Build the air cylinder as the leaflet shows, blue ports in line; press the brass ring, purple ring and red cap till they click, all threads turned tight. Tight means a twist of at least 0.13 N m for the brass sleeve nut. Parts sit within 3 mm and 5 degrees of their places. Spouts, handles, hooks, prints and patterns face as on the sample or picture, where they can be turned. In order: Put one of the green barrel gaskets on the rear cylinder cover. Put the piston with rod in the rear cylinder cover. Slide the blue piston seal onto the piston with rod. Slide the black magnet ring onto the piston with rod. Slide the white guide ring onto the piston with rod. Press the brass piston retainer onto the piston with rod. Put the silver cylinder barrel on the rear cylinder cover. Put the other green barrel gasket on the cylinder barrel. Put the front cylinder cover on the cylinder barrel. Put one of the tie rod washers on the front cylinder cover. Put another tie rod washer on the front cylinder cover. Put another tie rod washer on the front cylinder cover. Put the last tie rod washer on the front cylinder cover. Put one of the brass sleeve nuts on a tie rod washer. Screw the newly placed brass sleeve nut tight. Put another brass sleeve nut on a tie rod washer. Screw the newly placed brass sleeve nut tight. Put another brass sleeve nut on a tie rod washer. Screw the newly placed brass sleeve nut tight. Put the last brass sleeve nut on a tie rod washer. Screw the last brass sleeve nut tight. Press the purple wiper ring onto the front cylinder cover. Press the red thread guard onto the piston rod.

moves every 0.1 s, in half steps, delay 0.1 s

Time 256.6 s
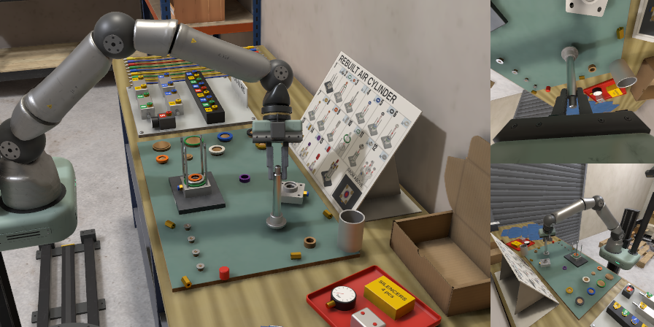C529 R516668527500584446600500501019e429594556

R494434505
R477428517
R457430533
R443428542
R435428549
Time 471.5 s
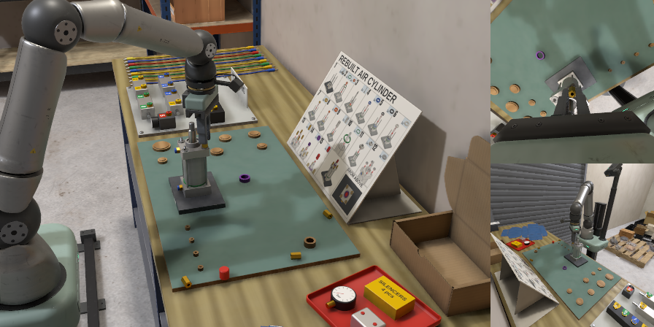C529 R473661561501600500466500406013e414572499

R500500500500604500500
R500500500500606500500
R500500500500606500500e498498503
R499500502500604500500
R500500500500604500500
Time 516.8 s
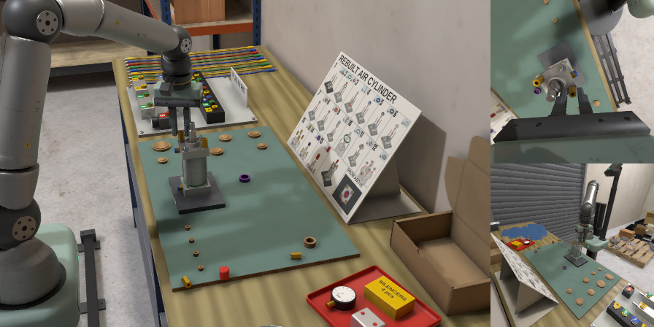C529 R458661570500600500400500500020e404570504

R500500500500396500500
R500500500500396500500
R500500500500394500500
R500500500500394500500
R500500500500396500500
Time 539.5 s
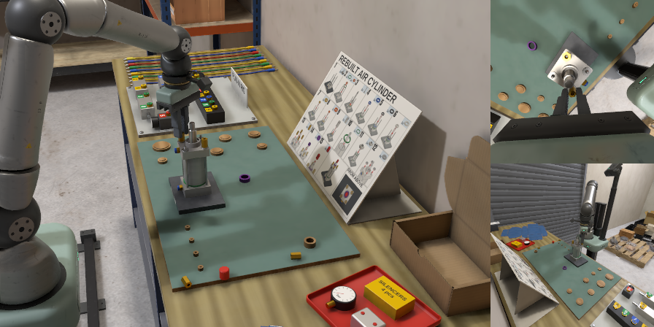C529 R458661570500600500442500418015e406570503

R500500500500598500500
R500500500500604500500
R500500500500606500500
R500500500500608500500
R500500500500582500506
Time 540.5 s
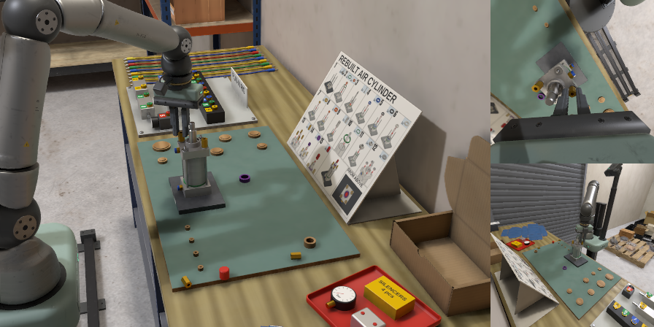C529 R458661570500600500403500526014e404570505

R500500500500498500500
hold
hold
R500500500500498500510
R500500500500500500506
hold
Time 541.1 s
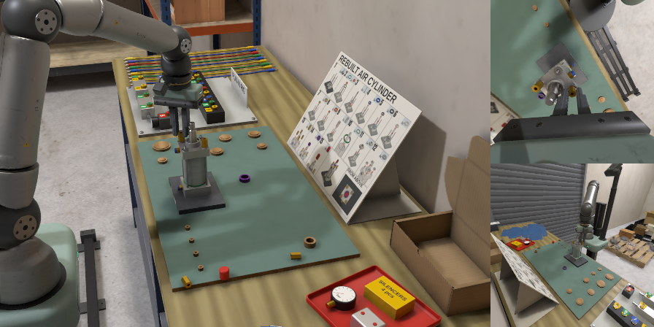C529 R458661570500600500403500526024e404570505

hold
hold
hold
R500500500500458500500
R500500500500416500500
R503500500498402499500
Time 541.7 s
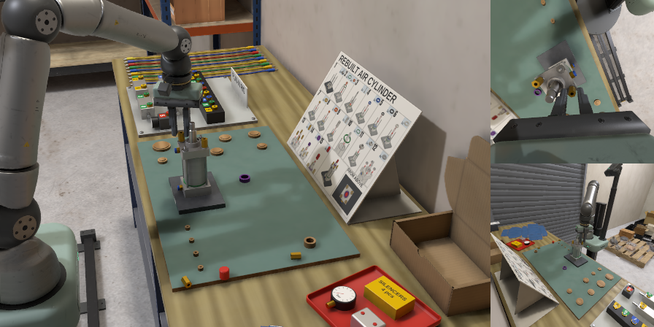C529 R458661570500600500400500504020e404570505

R500500500500402500500
R500500500500402500500
R500500500500402500500
R500500500500402500500
R500500500500402500500
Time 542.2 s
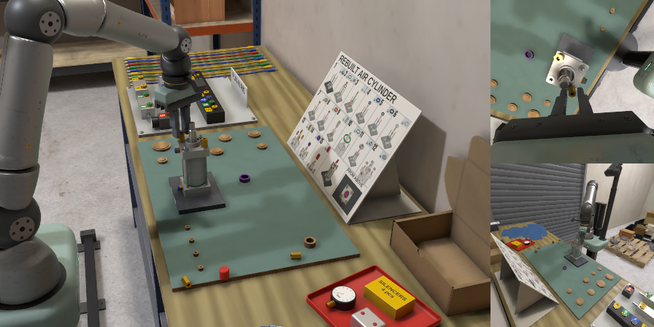C529 R458661570500600500438500421020e406570503

R500500500500402500500
R500500500500402500500
R500500500500402500500
R500500500500410500500
R500500500500444500500
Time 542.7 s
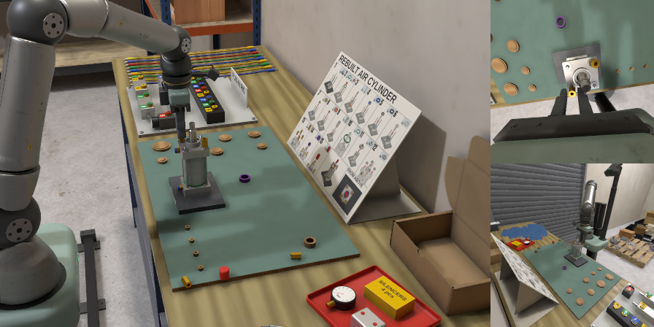C529 R458661570500600500526500404020e407570502

hold
hold
hold
R499482494501498498500
R495468486502492497500
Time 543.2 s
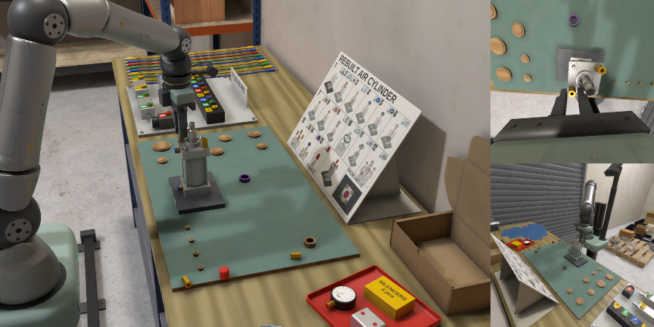C529 R458661570500600500542500409020e408570501

R490484464503482492500
R485508443506472489500
R483518434508468486500
R483520434510468487500
R483522434510468487500
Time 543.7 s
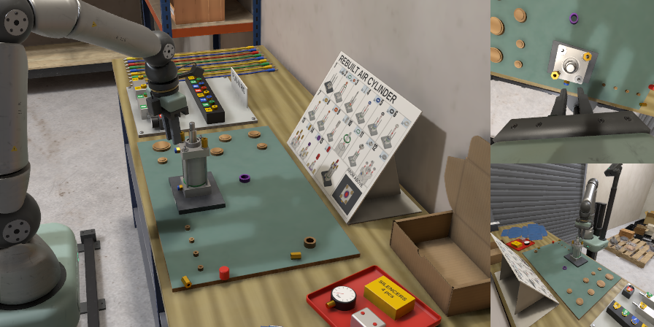C529 R455660557509599507561500421020e396566491

R483522434510468487500
R480520434510466490500
R483520434512466491500
R484520435512468491500
R487520435513468493509
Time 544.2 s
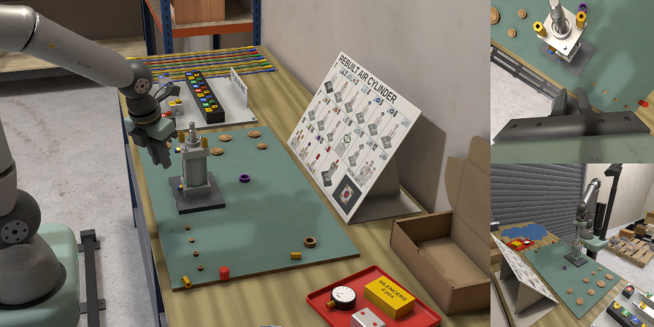C529 R450666538515596522583500444020e380565478

R491522436513466493500
R496522436513466493500
R503522437515466494500
R510522437514466495500
R516522437514466495500
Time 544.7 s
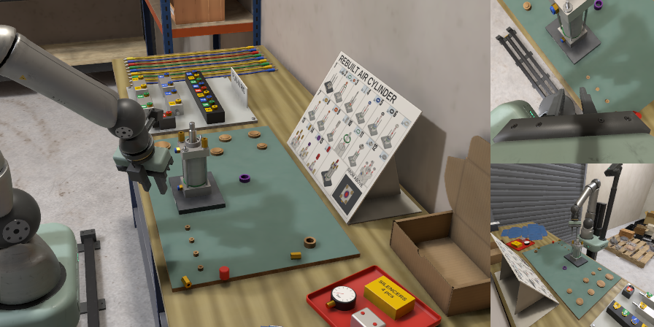C529 R449672520511591540596500472029e373566470

R519522439515466497500
R525524438514466498500
R529524439514466498500
R532524439516466499500
R532524439516466499500
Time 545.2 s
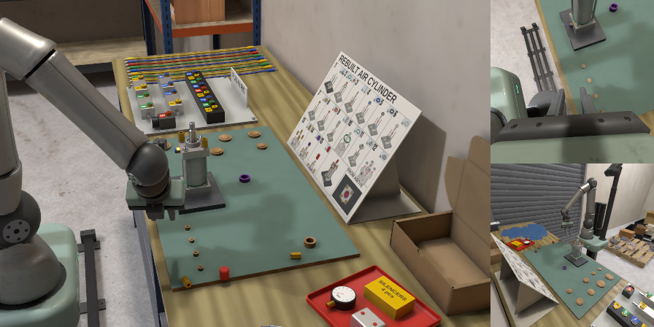C529 R455678503498584555600500504029e389565476

R532524439514466501500
R529524439515466504500
R531524440515466504500
R531522440515466504500
R525520448512472504500
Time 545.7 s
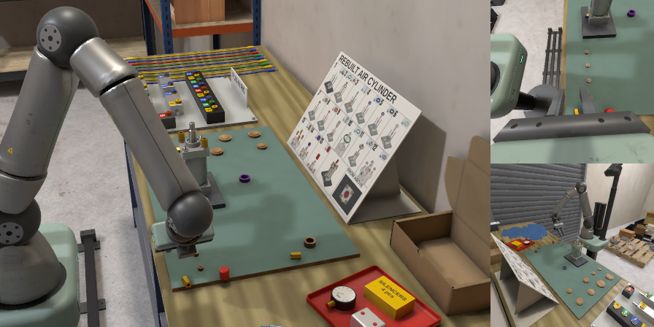C529 R464684486477575562593499535029e424574487

R519516462509480504500
R509508482505488504500
hold
R500500500
R500500500
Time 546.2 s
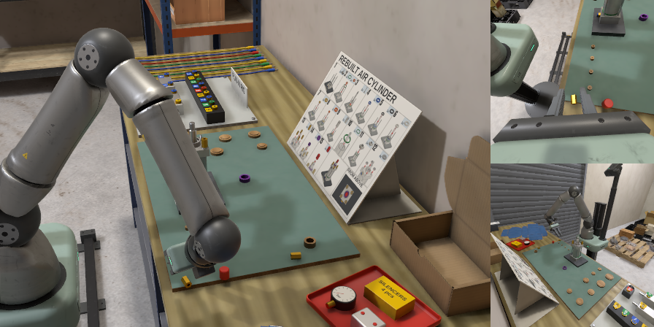C529 R467687479466570563588500548029e439582485

R500500500
hold
hold
R501518498e505504486
R501538498e515512477
R501546498e522514474
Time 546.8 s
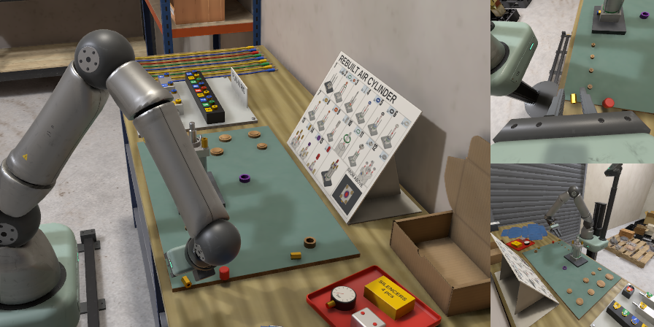C529 R467690479466570563588500547029e439583484

R500544500e521514476
R500536500e516512479
R500526500e509508484
R500512500
hold
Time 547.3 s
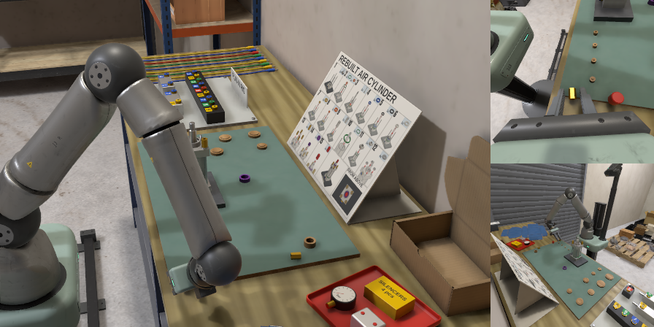C529 R467700479466570563588500547029e445587478

hold
R500500500500498500495
hold
R500500500500500500495
hold
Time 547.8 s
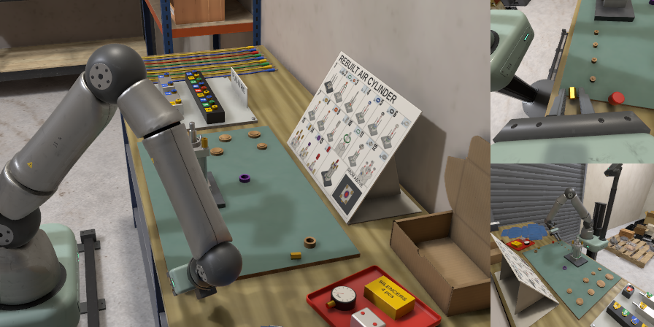C529 R467700479466570562588500548019e445587478

R500500500500500500495
hold
R500500500500500500495
hold
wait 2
R500490500
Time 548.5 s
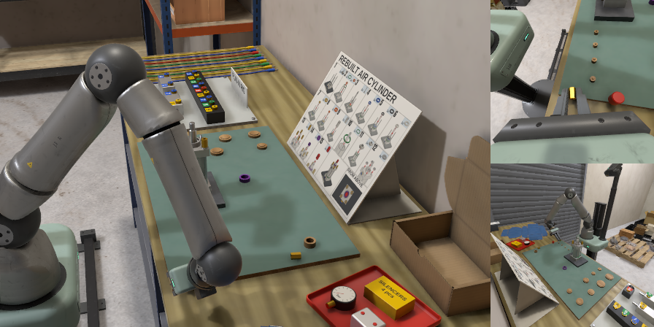C529 R467700479466570563588500548015e445587478

R502478501498500499500
R502462507497500498500
R504450518492502497500
R510448540484502491500
R515454562475504486500
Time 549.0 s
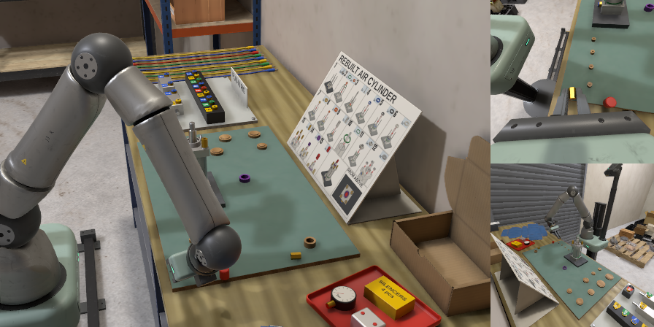C529 R468692481468573561588500547015e437581479

R518456575471504485500
R519454577469506484500
R519454577469506484500
R517456576469506484500
R519456577468506486500
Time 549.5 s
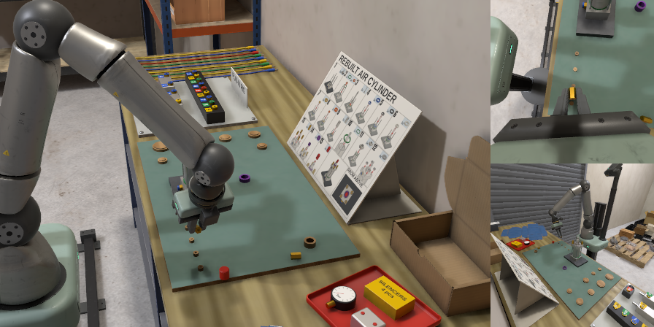C529 R472679500481590539590500544015e413570487

R519454577468504486500
R520456579468504486500
R522456577468506486500
R519456577468506486500
R519456577467506487500
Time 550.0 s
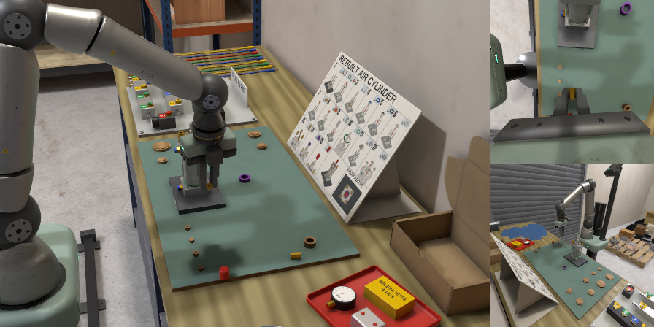C529 R478667522496599510592500540015e403568491

R519456577467506487500
R517458576467506487500e515518567
R512464577467506487500
R506472578467506487500
R494482576467506487500
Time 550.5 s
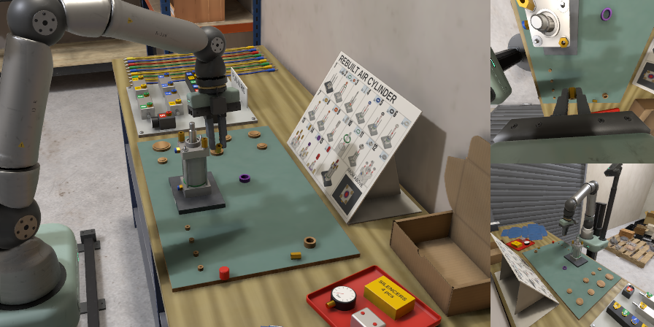C529 R483655543508597478594500535015e407572507

R484492576467504487500
R473506578467504490500
R464516576467506490500
R456524574467506490500
R452526569469504491500
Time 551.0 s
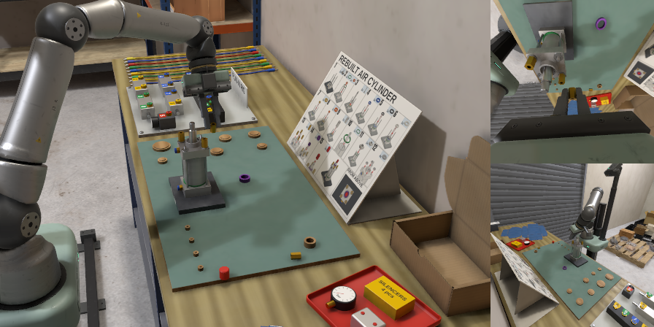C529 R478654565516584448596500530015e409583530

R461522554475502493500e488554569
R475516536484502495500
R487508517
hold
hold
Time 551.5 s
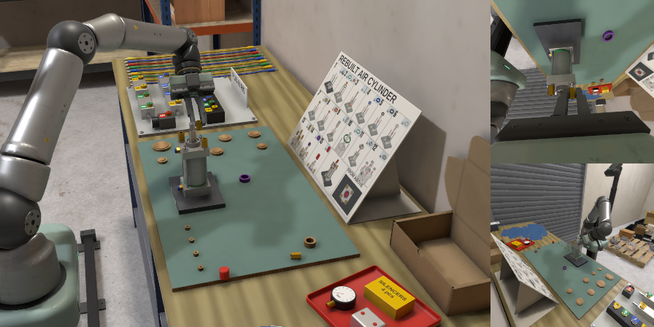C529 R469659578519571432596500527015e407596546

hold
hold
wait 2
R503502492
R506502482
R506502479
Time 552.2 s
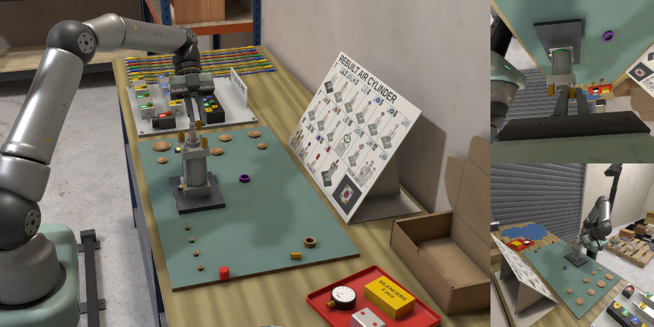C529 R469659577519571432596500527015e407595545

R505502481
R504506488
R502510497
R500508500
hold
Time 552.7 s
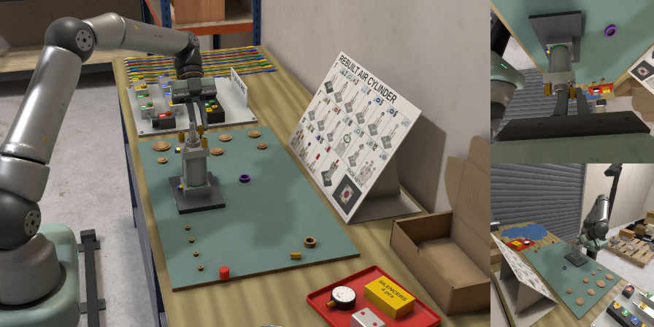C529 R470660573519571433596500527015e407593543

hold
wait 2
R500504500
R500506500
R500508500
R500508500
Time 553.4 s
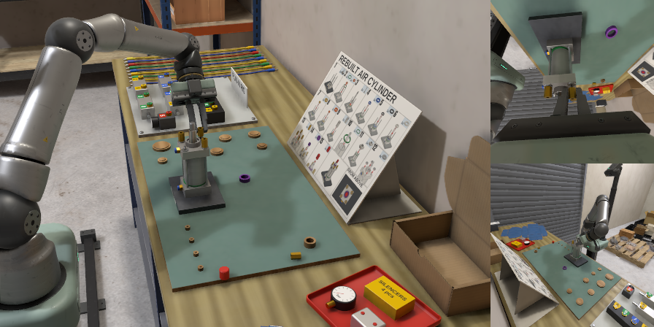C529 R470661573519571432596500527015e407593543

R500506500
hold
hold
R500500500
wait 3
R500500500500500500510
R500500500500500500505
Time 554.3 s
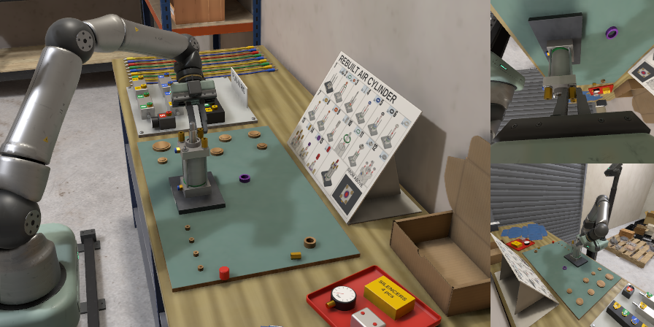C529 R470662573519571432596500527020e407594544

hold
hold
R500500500504500501500
R500502500516500505500
R501502498527500508500
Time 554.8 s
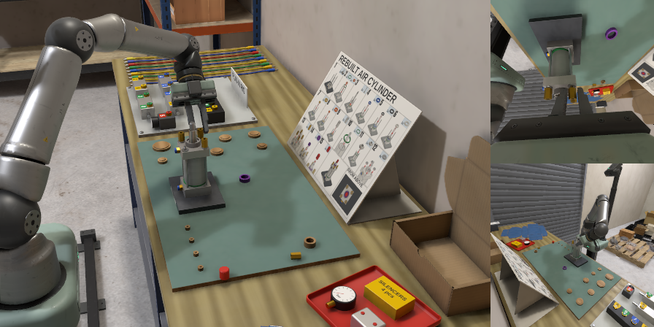C529 R470662573519573435596500527020e407593543

R501502498533500510500
R500500500534500511500
R500498500536500510500
R500498500536500510500
R498498499536500510500
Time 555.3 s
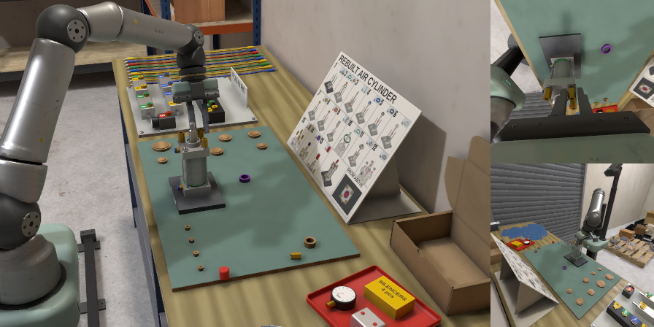C529 R470662573511591461596500527020e408584531

R501498498534500511500
R501498498534500511500
R500500500536500510500
R500498500531500509500
R500498500522500507500
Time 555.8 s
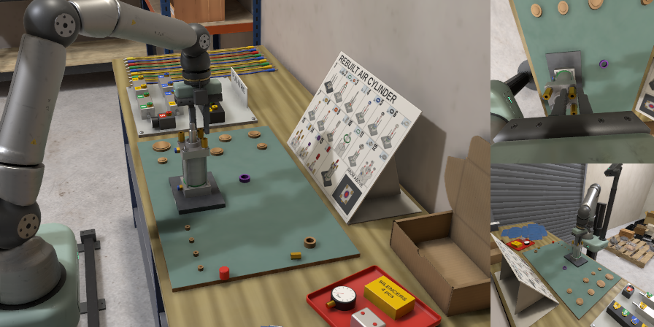C529 R470662573502600493596500527020e408576517

hold
hold
R500500500500500500500
hold
R500500500502484501500
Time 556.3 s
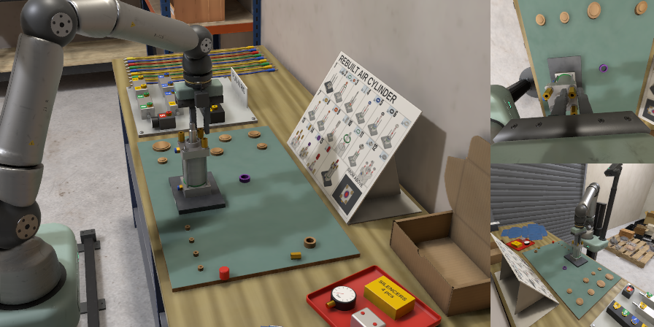C529 R470662573500600500596500528020e408574513

R500500500500444500500
R500500500500412500500
R500500500500400500500
R500500500500398500500e506500495
R500498500500398500500
